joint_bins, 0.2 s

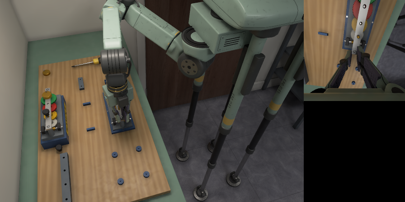R joints 54 111 -72 129 -63 89 161, 551 101 94, 0 0 -100, -99 -14 0, 14. Torso joints 619. Base. Camera 634 658 791, -22 -63 -74, -95 33 1

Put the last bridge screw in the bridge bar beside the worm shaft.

123 112 135 129 121 144 54 30 129 128 128 128
